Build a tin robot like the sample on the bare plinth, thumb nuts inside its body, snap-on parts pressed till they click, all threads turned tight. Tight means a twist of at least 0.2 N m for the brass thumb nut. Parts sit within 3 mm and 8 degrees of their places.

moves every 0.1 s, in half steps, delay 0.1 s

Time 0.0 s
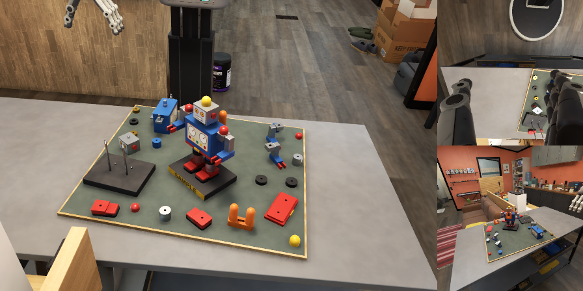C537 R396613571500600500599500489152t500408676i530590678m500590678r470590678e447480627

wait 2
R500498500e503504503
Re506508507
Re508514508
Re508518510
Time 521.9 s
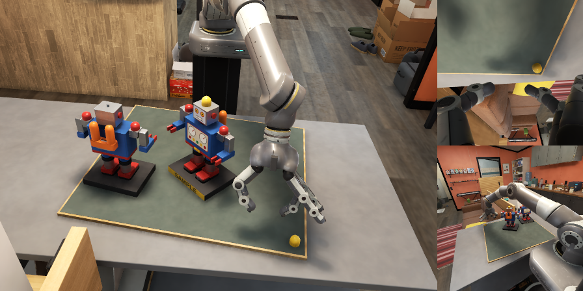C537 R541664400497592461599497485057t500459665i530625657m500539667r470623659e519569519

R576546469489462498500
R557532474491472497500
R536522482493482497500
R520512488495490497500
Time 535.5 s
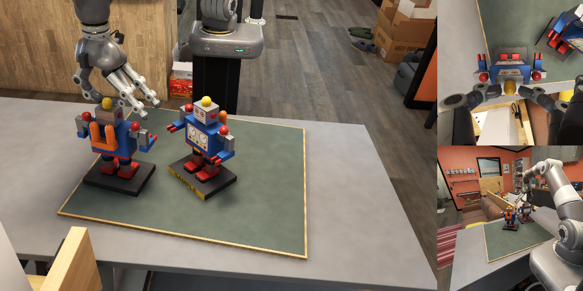C537 R437620449500600500593500464029t500473658i530625656m500525660r470624657e470543542

hold
Rt500504500m500495500
Rm500495500
Rt500503500m500495500
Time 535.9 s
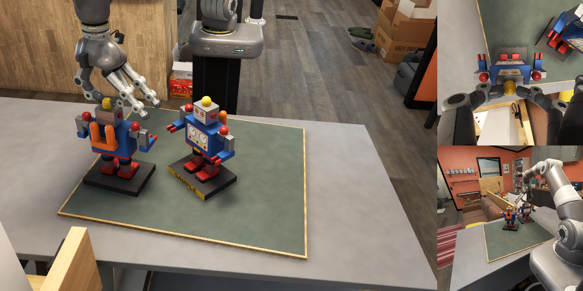C537 R437620449500600500593500464019t500478658i530625656m500520660r470624657e470543542

Rt500502498i500499501m500495497r500499501
Rt500509494i500493506m500483490r500495504
Rt500516489m500473482r500493506
Rt500518488i500493506m500471480r500492506
Rt500520488i500492506m500469479r500492506
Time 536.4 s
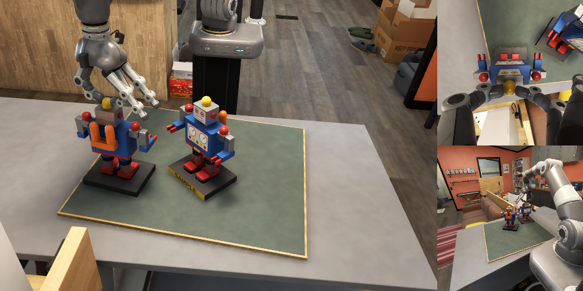C537 R437620449500600500593500464018t500478658i530620661m500519660r470620660e470543542

Ri500492506r500492506
Ri500492506r500492505
R500504500i500492505r500492505
R500508500i500492505r500492505
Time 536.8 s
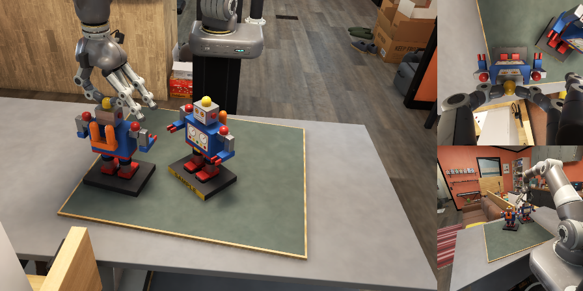C537 R437620449500600500593500464017t500478658i530612667m500519660r470611667e470542542

R500514500i500493504m500469480r500492505
R500520500i500493504r500492505
R500524500i500494503r500491504
R500526500
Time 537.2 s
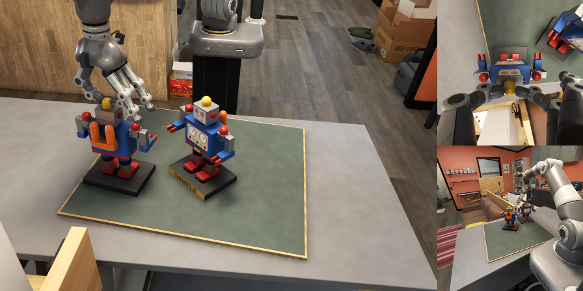C537 R437620449500600499593500464018t500478658i530603673m500519660r470601673e470542542

Ri500496502r500496502
Ri500496502
hold
hold
